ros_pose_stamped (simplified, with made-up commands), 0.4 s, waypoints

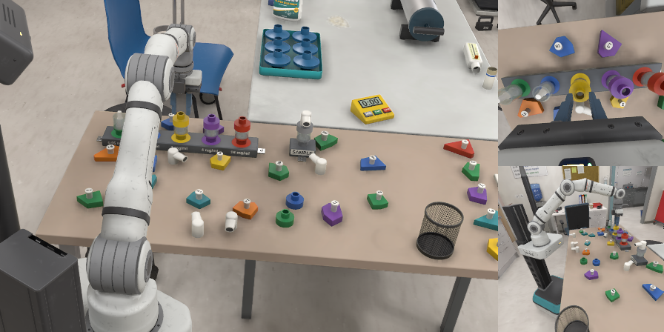R 666 306 126, 1 0 -100, 48 -88 0, 30. Base. Camera -646 -695 1109, 70 41 -58, 54 -84 5
pose: {position: {x: 0.6656, y: 0.3062, z: 0.1262}, orientation: {x: -0.969, y: -0.247, z: -0.004, w: 0.001}}
gripper: {position: 0.0299}
base: {forward: 0.0000, left: 0.0000, turn_left: 0.000}

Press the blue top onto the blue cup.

pose: {position: {x: 0.6597, y: 0.2368, z: 0.1520}, orientation: {x: -0.969, y: -0.247, z: -0.003, w: 0.001}}
gripper: {position: 0.0344}
base: {forward: -0.0002, left: 0.0000, turn_left: 0.000}
